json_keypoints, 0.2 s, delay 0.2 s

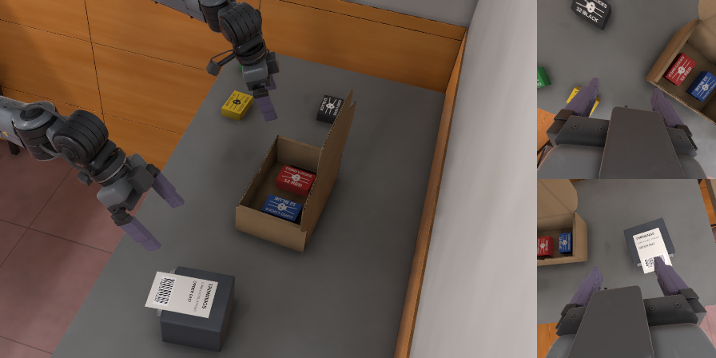R 442 -260 176, 65 0 -76, 0 -100 0, 94. L 503 184 123, 33 10 -94, 31 -95 1, 94. Camera 787 -932 1092, -16 66 -73, 95 30 6
{"right": {"points": [364.6, -260.2, 267.9, 441.8, -202.9, 176.2, 442.1, -316.9, 176.1]}, "left": {"points": [463.9, 172.3, 236.0, 521.0, 130.3, 123.6, 485.6, 238.7, 123.0]}}

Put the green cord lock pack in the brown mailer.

{"right": {"points": [364.3, -260.2, 267.7, 441.6, -203.0, 176.0, 441.8, -317.0, 176.0]}, "left": {"points": [413.8, 275.6, 221.3, 477.8, 246.9, 108.4, 421.0, 345.8, 108.7]}}
